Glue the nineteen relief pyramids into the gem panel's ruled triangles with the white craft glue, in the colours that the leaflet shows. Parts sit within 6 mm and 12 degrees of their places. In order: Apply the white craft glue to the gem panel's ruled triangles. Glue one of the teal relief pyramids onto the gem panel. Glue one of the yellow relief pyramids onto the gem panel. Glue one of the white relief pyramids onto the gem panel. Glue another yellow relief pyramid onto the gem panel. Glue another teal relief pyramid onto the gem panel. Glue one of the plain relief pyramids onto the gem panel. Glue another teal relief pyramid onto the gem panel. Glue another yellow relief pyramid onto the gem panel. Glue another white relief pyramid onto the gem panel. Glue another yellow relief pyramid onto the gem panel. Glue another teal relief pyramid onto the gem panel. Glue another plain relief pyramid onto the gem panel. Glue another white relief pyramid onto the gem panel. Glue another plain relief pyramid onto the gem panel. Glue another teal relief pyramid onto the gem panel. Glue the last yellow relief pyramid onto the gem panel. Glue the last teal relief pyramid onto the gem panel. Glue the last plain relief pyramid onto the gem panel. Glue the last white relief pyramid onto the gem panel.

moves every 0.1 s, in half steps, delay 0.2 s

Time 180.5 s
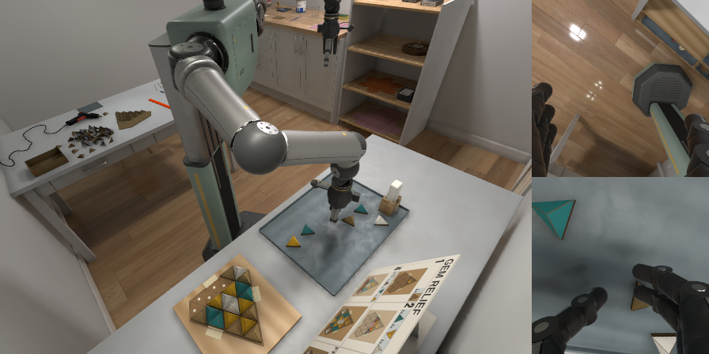C543 R551686399502600508543492590025t500478645i523521647m500521647r477603629e492580354 L563618569499600500474500403126t500576645i523426647m500426647r477426647e506522611

R589506553492500502500
R579508545494500499500
R552506529496500499500
R519502512
hold
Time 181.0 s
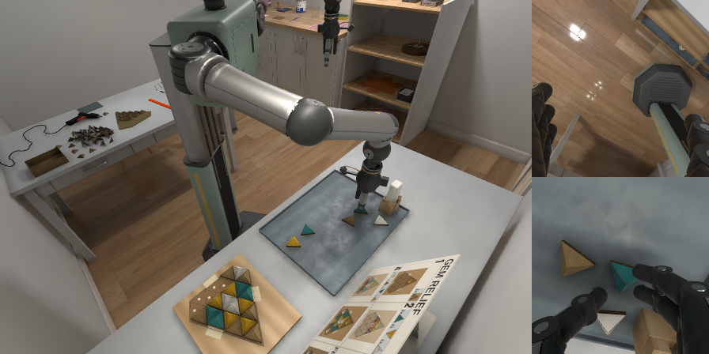C543 R575688413500600500543500590025t500478645i523521647m500521647r477603629e517582378 L563618569499600500474500403126t500576645i523426647m500426647r477426647e506522611

hold
hold
hold
R500498500
R500498498
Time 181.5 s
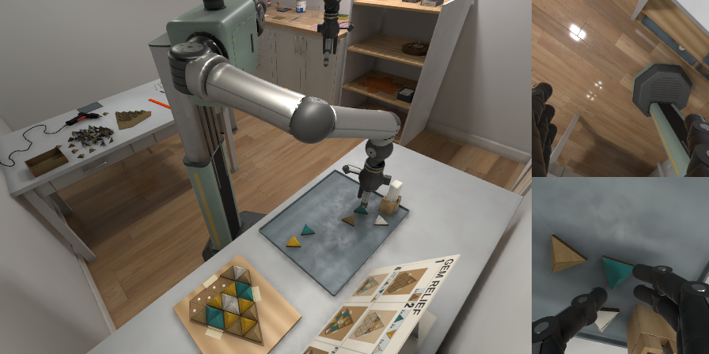C543 R576688413500600500543500590025t500478645i523521647m500521647r477603629e519583381 L562618569499600500474500403126t500576645i523426647m500426647r477426647e506522611

R497498497
hold
hold
hold
R499518496
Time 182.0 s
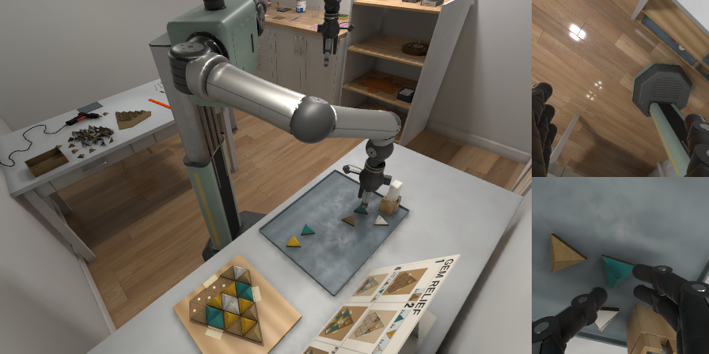C543 R576688413500600500543500590025t500478645i523521647m500521647r477603629e519582381 L563618569499600500474500403126t500576645i523426647m500426647r477426647e506522611

R501534496
R499538496
R498530499
R496518499
hold
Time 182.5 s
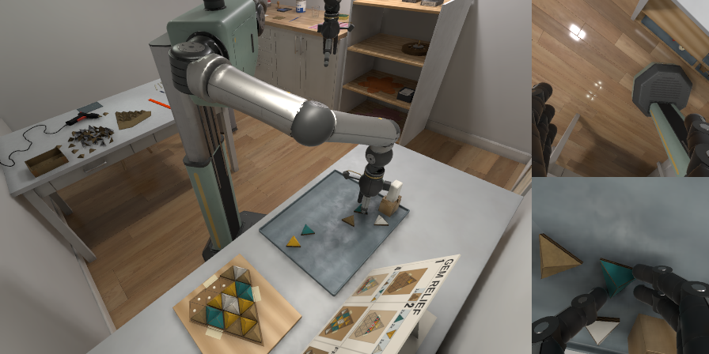C543 R577695412500600500543500590025t500478645i523521647m500521647r477603629e520586382 L563618569499600500474500403126t500576645i523426647m500426647r477426647e506522611

hold
Rt500501500i500498500m500498500
Rt500505500i500495500m500494500
Ri500495500
Ri500495500m500495500
R498498499t500501499i500499499m500498499
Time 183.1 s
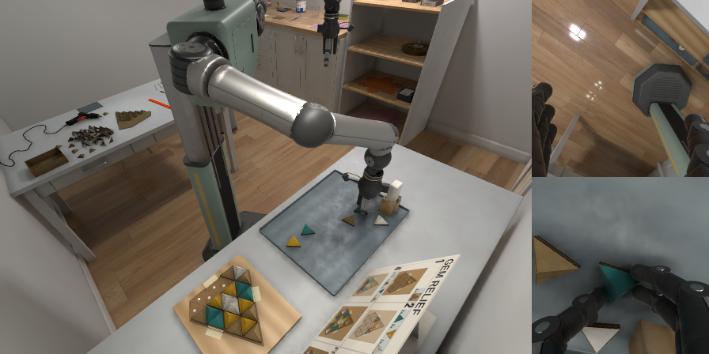C543 R577697413500600500543500590021t500480645i523518647m500518647r477603629e520587383 L563618569499600500474500403126t500576645i523426647m500426647r477426647e506522611

Rt500504498i500497498m500497498r500497502
R498494499t500505498i500497498m500496498r500494505
R495466497500502500500i500496499r500494505
R488440493502504500500r500495504
R457444475504510499500r500494504
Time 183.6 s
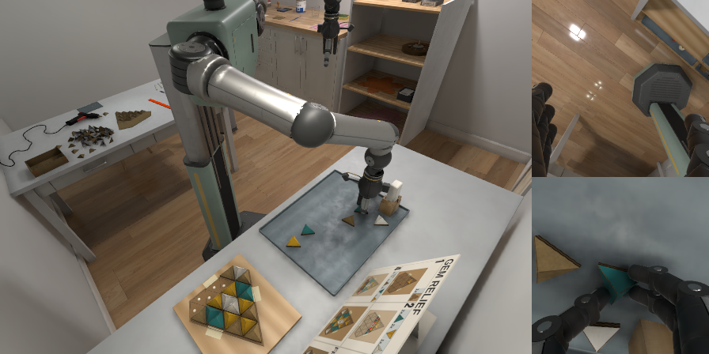C543 R577696413500600500543500590017t500481644i523517646m500516646r477599632e520587383 L563618569499600500474500403126t500576645i523426647m500426647r477426647e506522611

R423464455508516498500r500494504e437478416
R406482444510522498500r500495504e416488409
R402492441509524496500e403496412
R399498440509524496500r500497502e396496420
R402496443509522496500
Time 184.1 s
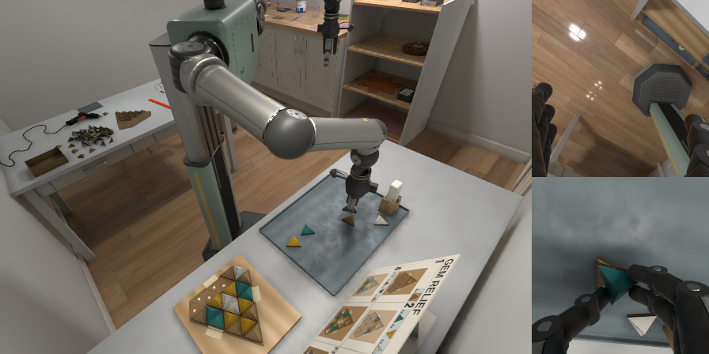C543 R560685403503600505555494583017t500481644i523516646m500516646r477592638e506581365 L563618569499600500474499403126t500576645i523426647m500426647r477426647e506522611

R398496444509524496500
R398496444509524496500
R400498444509522494500t500505499r500498501
R400498442509524494500r500497502
R400496444509524494500r500496502
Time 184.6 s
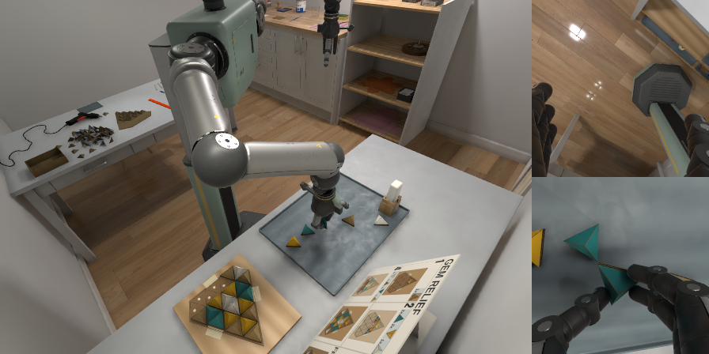C543 R534684388510599512572485568017t500481644i523516646m500516646r477589639e475579346 L563618569499600500474499403126t500576645i523426647m500426647r477426647e506522611

R402496443507524494500m500496499
R402498443506524492500
R403498445506522492500
R398496444506524492500
R401496446506524490500
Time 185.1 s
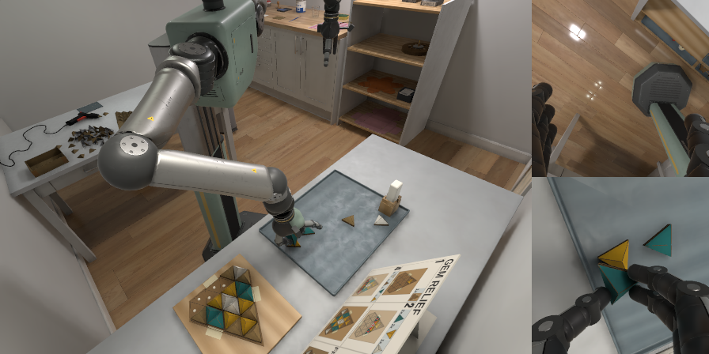C543 R507684373519597515584476549017t500482645i523516647m500516647r477584641e437574343 L562618569499600500474500403126t500576645i523426647m500426647r477426647e506522611

R400496444506524490500e391468543
R400496444506524490500
R403496445504522491500
R401498446504522493500
R400498444504524491500e432476551
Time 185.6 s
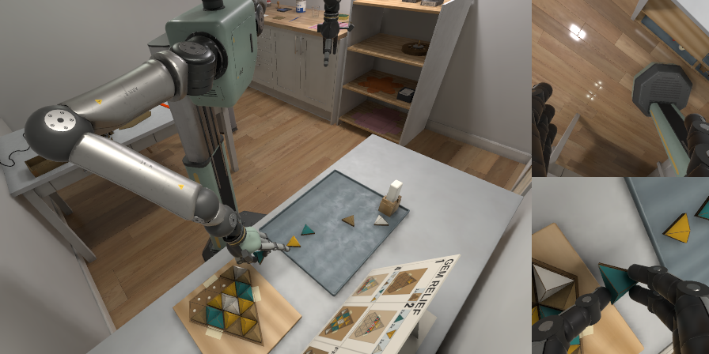C543 R480683358531594515590466528017t500482645i523516647m500516647r477584641e405565353 L562618569499600500474500403126t500576645i523426647m500426647r477426647e506522611

R403500447502524491500e442484549
R420510458502520491500e457496537
R444520470501512494500e479504517
R470516485500506498500
hold
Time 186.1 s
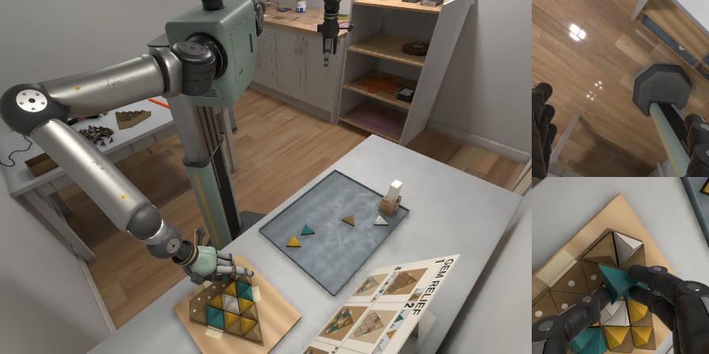C543 R456684345541591510591459508017t500482645i523516647m500516647r477584641e389559365 L562618569499600500474500403126t500576645i523426647m500426647r477426647e506522611

hold
hold
hold
hold
hold
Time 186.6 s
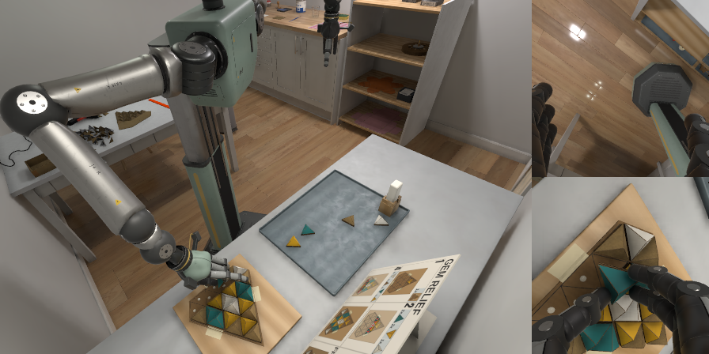C543 R454686343541591510591459507017t500482645i523516647m500516647r477584641e388560366 L563618569499600500474500403126t500576645i523426647m500426647r477426647e506521611

hold
hold
R497518505503504497500
R494536508505508495500
R495534505503506495500
R496522501t500503499i500497499m500497499
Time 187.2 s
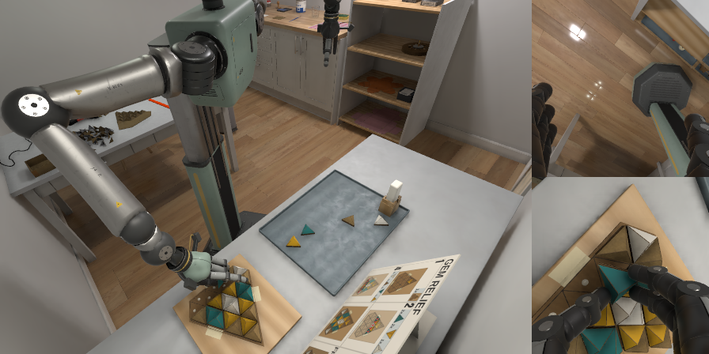C543 R454689344542590510590457504017t500482645i523516647m500516647r477584641e389561366 L562618569499600500474500403126t500576645i523426647m500426647r477426647e506521611

R498512500t500501500i500499500m500499500
Rt500499500i500501500m500501500
R500500502
Rt500499500i500501500m500501500
R498498500t500498500i500502500m500502500
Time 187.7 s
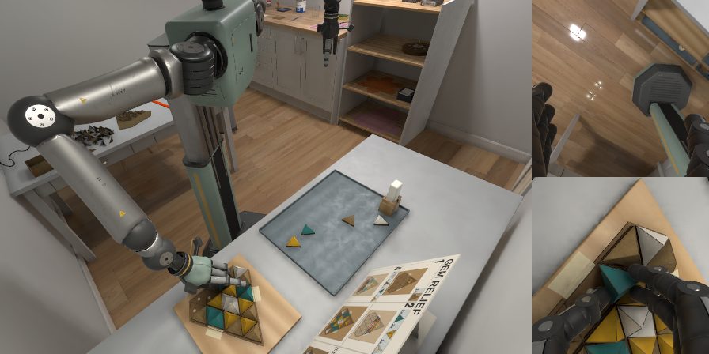C543 R454693344544589510590456503018t500481645i523517647m500517647r477584641e390564364 L562618569499600500474500403126t500576645i523426647m500426647r477426647e506521611

Ri500502500
Ri500502500m500502500r500501499
Rr500504498
R499494502t500498500i500501500m500501500
R500468502i500501500m500502500
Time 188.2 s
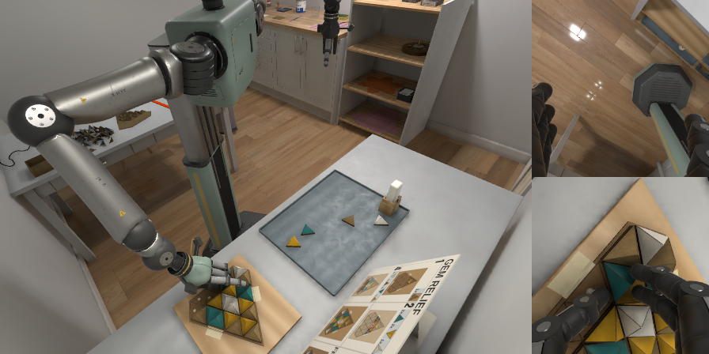C543 R454693344544589510590456503022t500480645i523519647m500519647r477585641e390564364 L562618569499600500474500403126t500576645i523426647m500426647r477426647e506521611

R505444505498498500500i500501500r500507496
R520452516497484505500r500510493
R539474526497472511500r500511492
R552492529497466511500r500508493
R555500530497464511500r500506495
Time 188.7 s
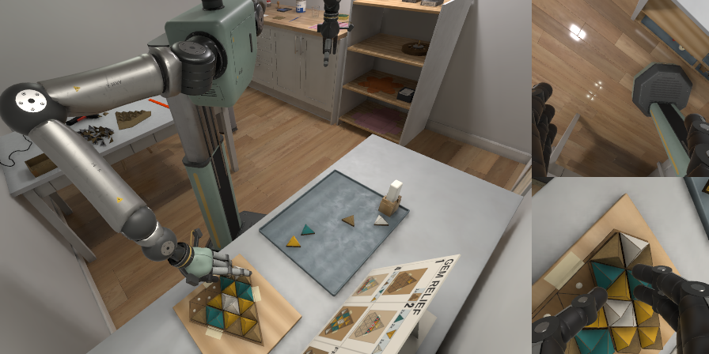C543 R457684346540591512590458510025t500478645i523520647m500521647r477595635e389559366 L562618569499600500474500403126t500576645i523426647m500426647r477426647e506521611

R551504531495464512500e545516465
R549502531493464512500
R549500533492464510500
R547502534492466510500
R550502535492464508500
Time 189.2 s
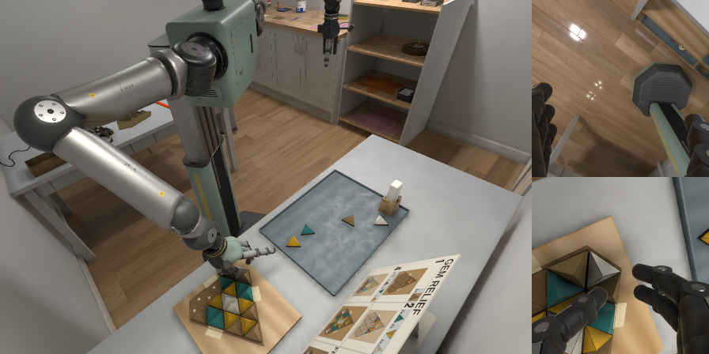C543 R471685354525595518585470542026t500478645i523521647m500521647r477602629e401561356 L563618568499600500474500403126t500576645i523426647m500426647r477426647e506522611

R551502533490464509500
R551502531490466509500
R549502533489466507500
R549502533489464507500
R549502533489464507500
